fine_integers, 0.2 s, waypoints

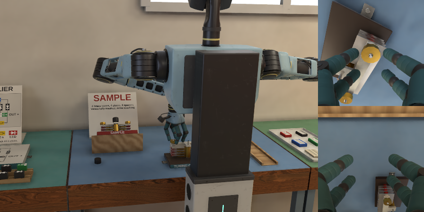R 344 -241 158, 0 9 -100, -100 -1 0, 50, tips 18 -33 131, 19 33 131, -19 33 131, -19 -33 131. L 297 53 98, 3 -7 -100, 91 42 0, 34, tips 19 25 131, 19 -25 131, -19 -25 131, -19 25 131. Base. Camera -1187 435 666, 95 -19 -26, -19 -98 2
34386,-24052,15797,-21813,21685,918,5006,1848,-3314,13054,1857,3313,13094,-1857,3303,13079,-1857,-3307,13074,29669,5263,9754,16526,25894,-665,3368,1884,2482,13066,1857,-2506,13067,-1857,-2487,13085,-1857,2491,13080,0,0,0

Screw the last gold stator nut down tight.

34386,-24052,15789,-21814,21684,922,5013,1848,-3313,13053,1857,3324,13103,-1857,3315,13087,-1857,-3317,13079,30353,5758,9760,9808,28987,-429,3390,1884,2466,13064,1857,-2504,13061,-1857,-2472,13065,-1857,2484,13059,5,8,4
